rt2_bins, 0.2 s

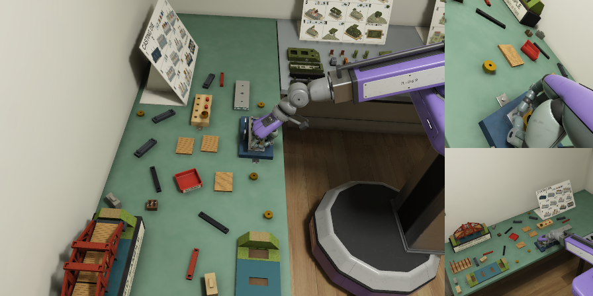R 638 70 32, 1 -3 -100, 91 41 0, 0, tips 17 37 104, 19 58 103, 6 34 79, -8 29 71, -17 31 63. Base. Camera 746 916 975, 2 -66 -75, -100 -6 2

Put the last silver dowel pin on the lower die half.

0 128 128 127 128 128 128 255 128 128 128 128 128 128 128 128 128 128 128 128 128 128 128 128 128 128
